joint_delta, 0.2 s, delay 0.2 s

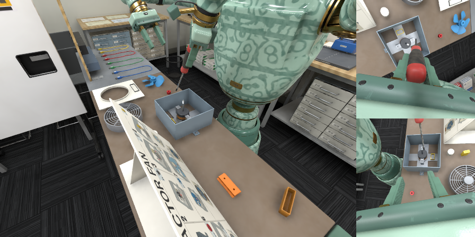R joints 90 87 -75 122 -79 89 -87, 356 -275 278, -4 64 -76, 100 5 -1, 50. L joints 120 14 -100 109 -90 69 28, 380 -67 281, 1 -35 -94, -70 -67 25, 29. Torso joints 326. Base. Camera 759 293 491, -50 -55 -67, -74 68 -1

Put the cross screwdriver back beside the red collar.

R497446508522487457586500 L391561526565411337981490 B500500500
